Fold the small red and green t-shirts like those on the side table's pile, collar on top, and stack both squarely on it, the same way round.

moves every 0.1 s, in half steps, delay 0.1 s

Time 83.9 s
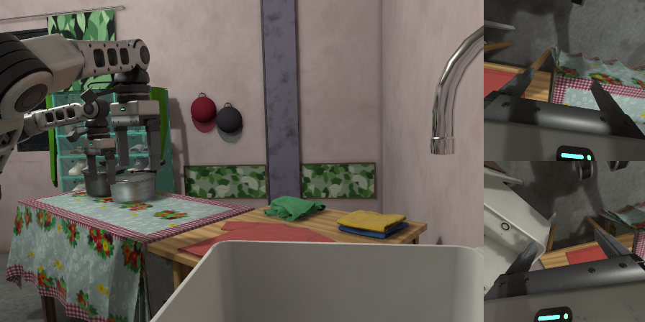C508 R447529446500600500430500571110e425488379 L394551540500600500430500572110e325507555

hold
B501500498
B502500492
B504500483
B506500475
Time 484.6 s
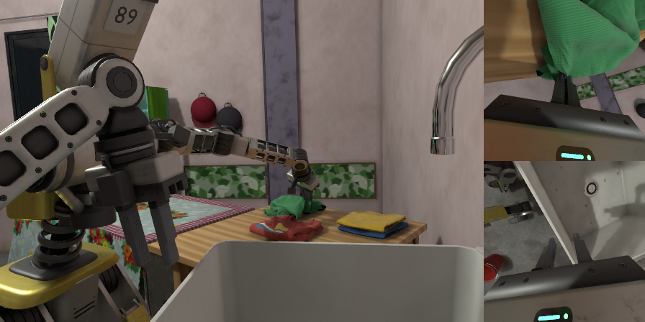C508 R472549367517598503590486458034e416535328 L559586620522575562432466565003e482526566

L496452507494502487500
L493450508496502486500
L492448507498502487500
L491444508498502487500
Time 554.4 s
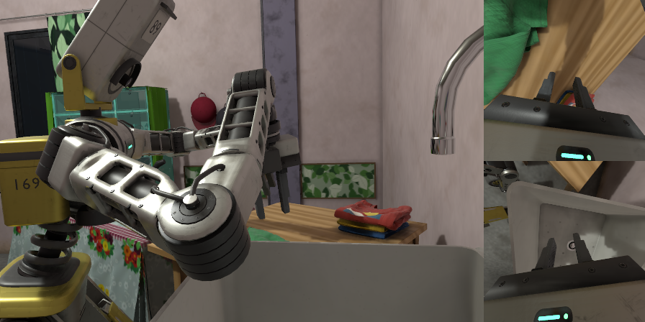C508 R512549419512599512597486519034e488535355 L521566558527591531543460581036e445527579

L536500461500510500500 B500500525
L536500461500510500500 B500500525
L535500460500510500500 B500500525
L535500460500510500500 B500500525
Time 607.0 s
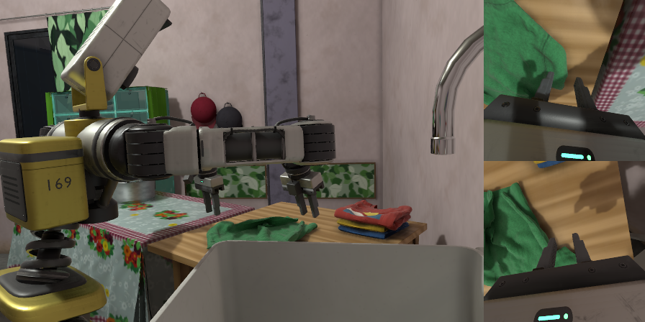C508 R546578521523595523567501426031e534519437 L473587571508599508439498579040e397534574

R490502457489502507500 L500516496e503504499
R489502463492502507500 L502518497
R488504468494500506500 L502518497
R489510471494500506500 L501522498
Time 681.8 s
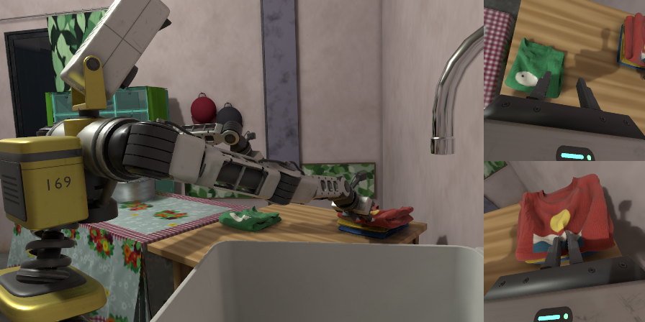C508 R595591550557558558571501430015e518543464 L514565578539583540571500430050e421521566

hold
R498508499499500502493
R497510501499500502493
hold
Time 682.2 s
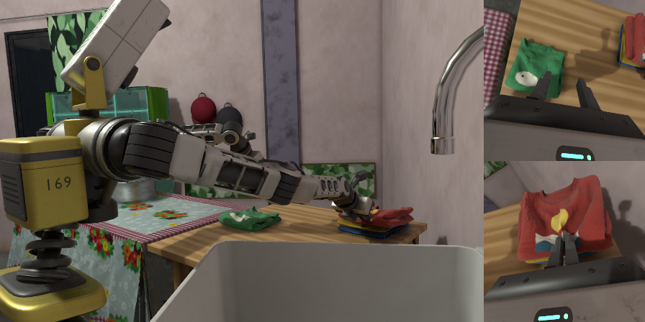C508 R595591550557558558571501430006e519543464 L514565578539583540571500430050e421521566

R498508499
hold
hold
hold
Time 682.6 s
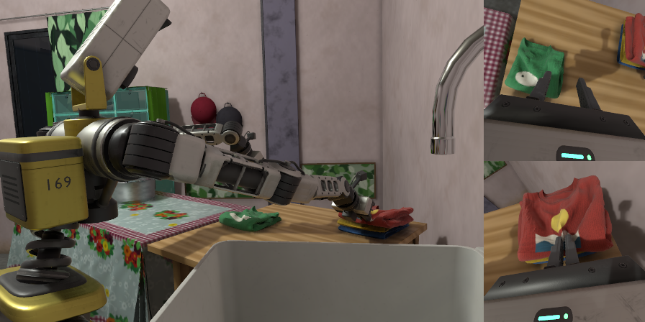C508 R595591550557558558571501430006e519543464 L514565578539583540571500430050e421521566

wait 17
R497508501500500500495
hold
hold
hold
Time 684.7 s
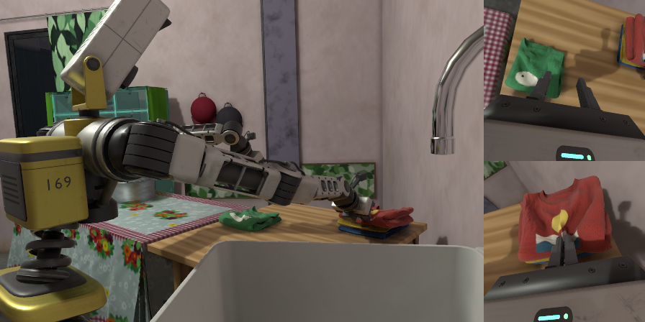C508 R595591550557558558571501430004e519543464 L514565578539583540571500430050e421521566

hold
R497510501
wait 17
R500502500500500500500
R497498501499500502500
R494494499496498502500
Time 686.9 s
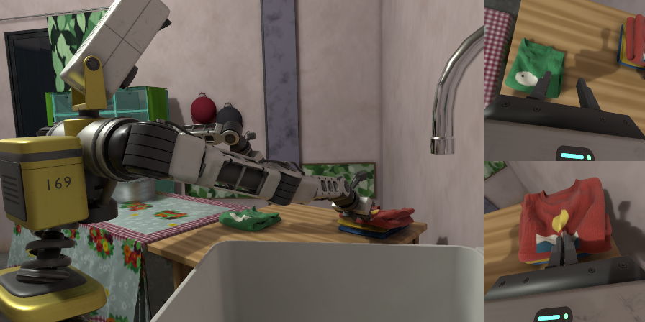C508 R595591550558557558571501429004e519543463 L514565578539583540571500430050e421521566

R492488498
R493486496
R494488494
R492492493
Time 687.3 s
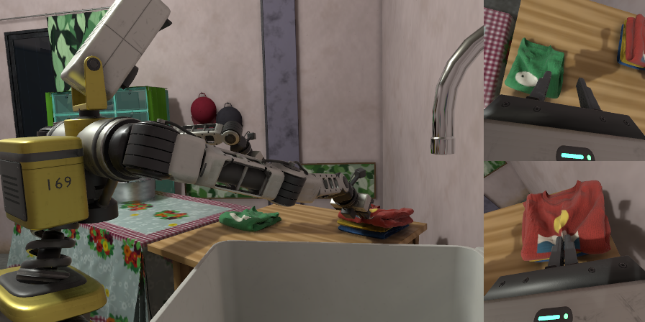C508 R594589549557559558571500430004e521543460 L514565578539583540571500430050e421521566

R491496492497502501500
R489498491
R485500489498500503500
R483502486
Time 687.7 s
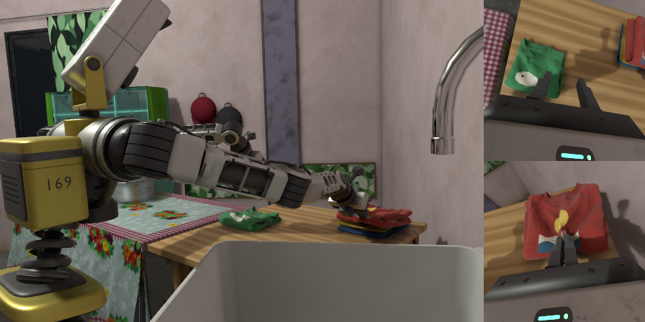C508 R592587548557560557571499429004e523544456 L514565578539583540571500430050e421521566

R480500482499500502500
R476502482497500501500
R473502480496500502500
R472502477
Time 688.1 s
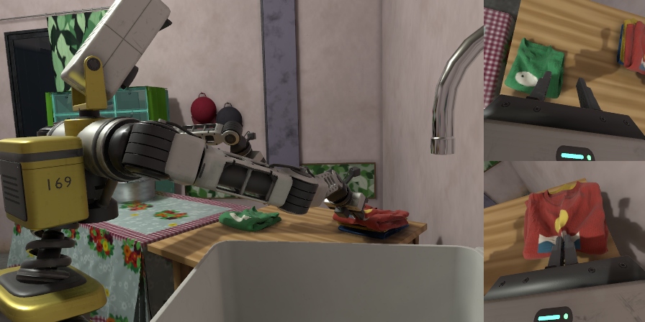C508 R587588544556561556571500430004e525545449 L514565578539583540571500430050e421521566

R471504474499500502500
R470504476499500502500
R481502485
hold
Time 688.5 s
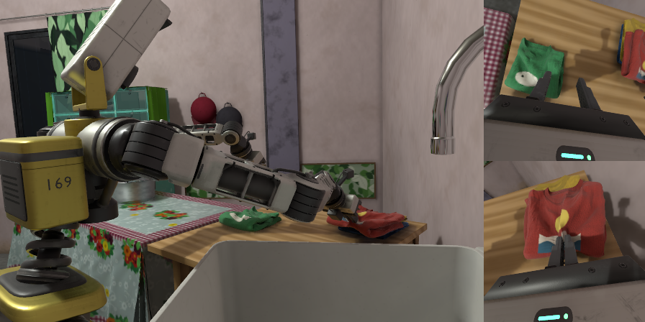C508 R581588539555563555571500429004e527547441 L514565578539583540571500430050e421521566

hold
hold
hold
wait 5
Re506484501
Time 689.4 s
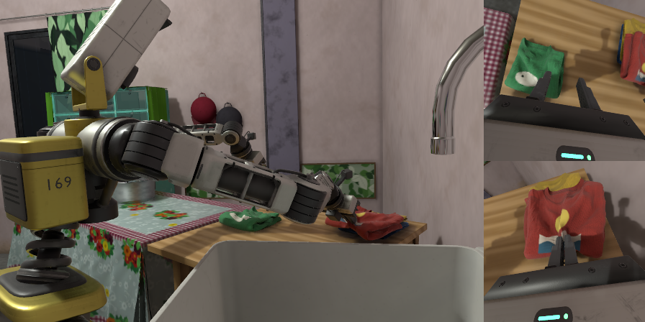C508 R580588538555563555571500430004e527547440 L514565578539583540571500430050e421521566

Re513468501
R500500500e513462501
R498502499499500502500e511462504
Re510462506
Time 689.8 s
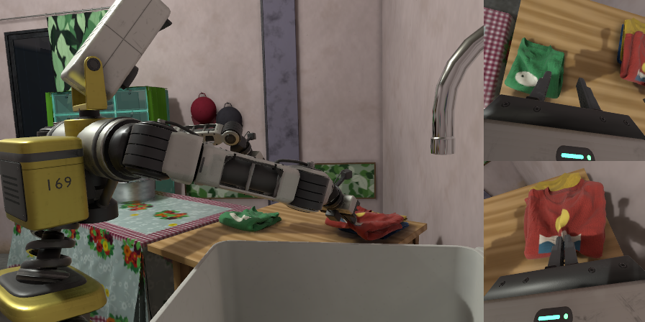C508 R580588539555563555571500430004e529542440 L514565578539583540571500430050e421521566

Re509462505
Re508460507
Re506462510
R499500502e502464508
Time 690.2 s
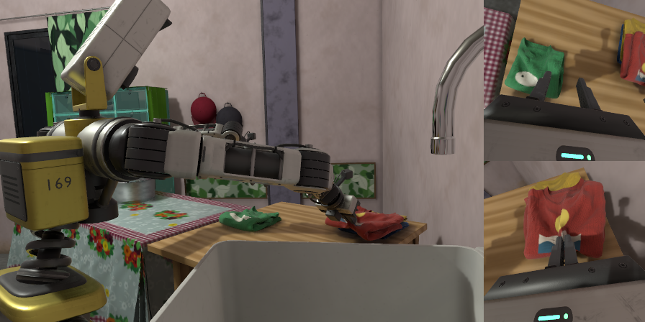C508 R580589538555563555571500429004e531534441 L514565578539583540571500430050e421521566

Re501462514
R500500500e500468512
hold
hold
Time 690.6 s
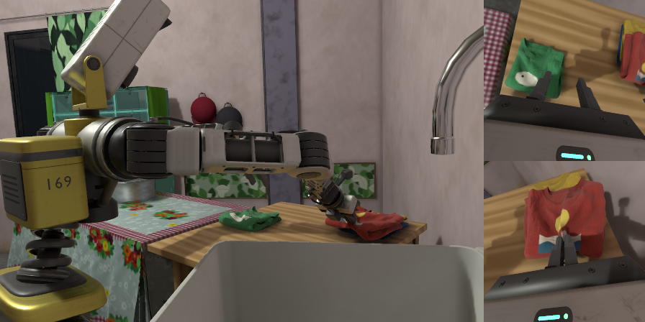C508 R580588538555563555571500429004e532526444 L514565578539583540571500430050e421521566

R500500500
hold
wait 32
R485504487
R468508475499500502500
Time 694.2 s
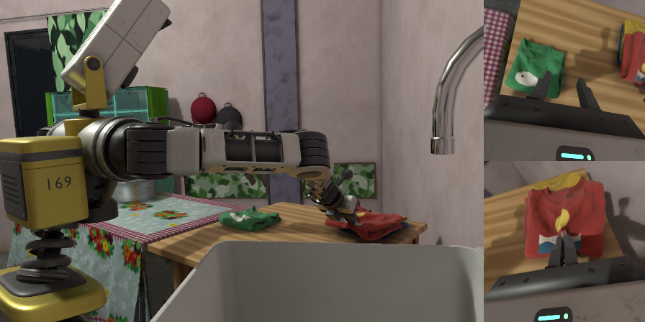C508 R580588538555563555571500429004e532526444 L514565578539583540571500430050e421521566

R461510471
R462512474499500502500
R463512476496500502500
R465510477
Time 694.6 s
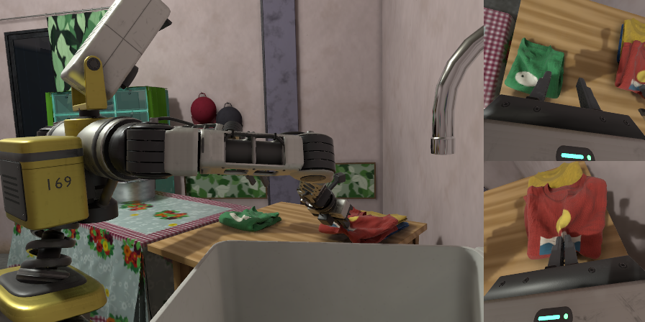C508 R573591533554564554571500429004e533527437 L514565578539583540571500430050e421521566

R463508481e503496483
R463510481499500502500
R464508486498500503500
R466510487496500502500
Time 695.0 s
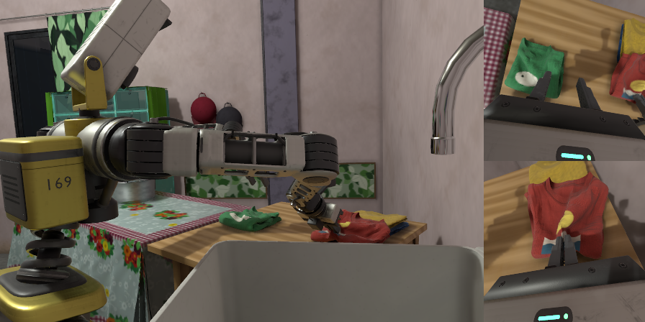C508 R564592528553566554571500430004e534527433 L514565578539583540571500430050e421521566

R465508489496498502500
R462508490498496503500
R460508493498496503500
R459510495496496502500
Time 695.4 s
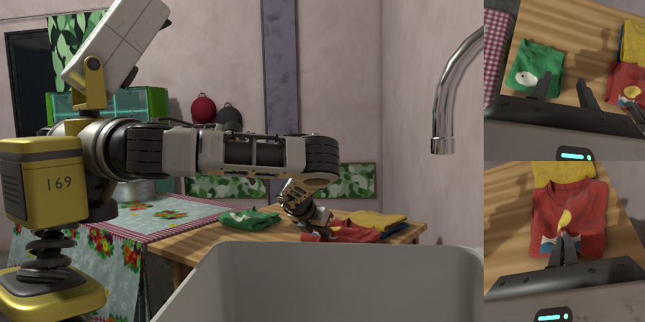C508 R557594526551568553572500430004e534527431 L514565578539583540571500430050e421521566

R457508498496496502500
R458508501498494503500
R459508504498494503500e499498509
R459506507496496502500
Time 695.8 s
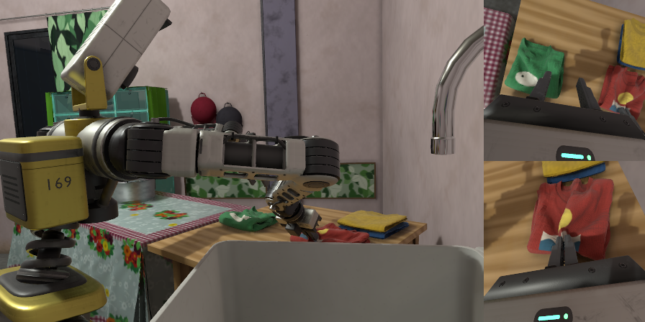C508 R548596525548570553574500433004e534529431 L514565578539583540571500430050e421521566

R463504511496496502500
R467504513
R469504514499496502500
R470504515499496502500
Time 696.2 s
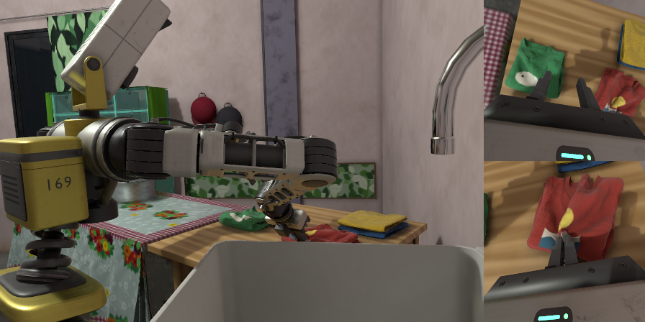C508 R540597527545572553576500435004e533529435 L514565578539583540571500430050e421521566

R472504516499496502500
R471502518499496502500
R472502516e495498525
R471502518498496499500
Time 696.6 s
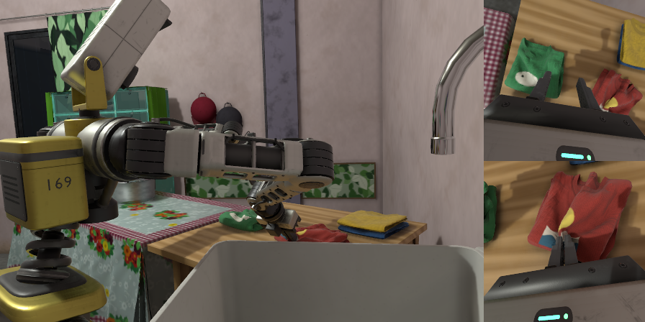C508 R533598531543573553578500437004e532530439 L514565578539583540571500430050e421521566

R473502519498496499500
R474502522499496502500
R474502522
R474500522499496502500
